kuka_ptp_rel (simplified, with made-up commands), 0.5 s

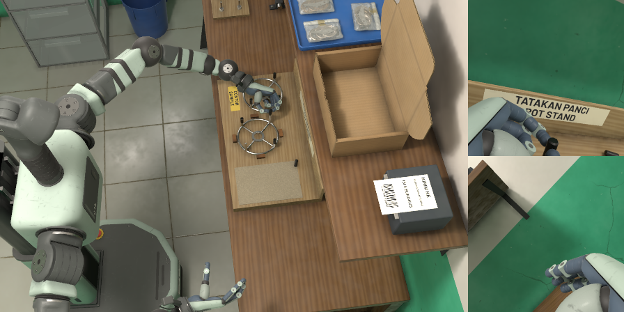R joints 130 95 24 133 -22 10 -12, 475 -231 247, 45 89 9, 89 -44 -11, 81, tips 13 -10 103, 18 89 104, 3 90 105, -11 90 102. L joints 92 53 35 60 -39 -24 5, 637 329 100, 23 -89 -39, -97 -24 0, 1, tips 15 -29 90, 15 -48 91, 6 -37 57, -8 -35 51. Torso joints 694. Base. Camera 525 -617 1634, -1 46 -89, 100 -4 -3

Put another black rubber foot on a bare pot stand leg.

L: PTP_REL {A1 -5.09, A2 -0.71, A3 2.65, A4 -3.51, A5 -3.67, A6 0.26, A7 -0.27}
L: GRIP(0.5)
